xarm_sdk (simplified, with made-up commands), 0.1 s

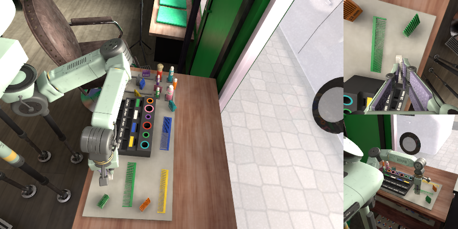R 554 -217 81, 0 0 -100, -97 -23 0, 6. Base. Camera 683 -438 798, 11 57 -81, 99 4 16
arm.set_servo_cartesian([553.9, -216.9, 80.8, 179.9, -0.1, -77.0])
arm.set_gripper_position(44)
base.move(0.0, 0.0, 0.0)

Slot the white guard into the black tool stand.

arm.set_servo_cartesian([552.3, -174.2, 104.8, 179.9, -0.1, -78.5])
arm.set_gripper_position(46)
base.move(-0.1, 0.2, 0.0)
